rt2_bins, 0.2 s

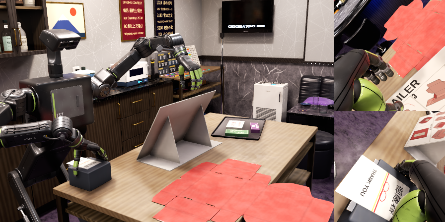R 409 -125 63, -1 5 -100, -17 98 5, 96, tips 13 -16 120, 19 116 118, 3 114 122, -14 114 118, -28 104 102. L 521 352 315, 1 1 -100, -99 15 -1, 46, tips 15 -16 124, 21 -77 125, 4 -78 125, -12 -78 122, -27 -80 109. Base. Camera 1473 -825 592, -66 71 -25, 74 67 -3

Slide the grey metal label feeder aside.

0 127 126 128 128 128 128 0 128 128 128 128 128 128 128 128 128 128 128 128 128 128 128 128 128 128 128 128 128 133 128 128 128 128 128 128 128 128 128 128 128 128 128 128 128 128 128 128
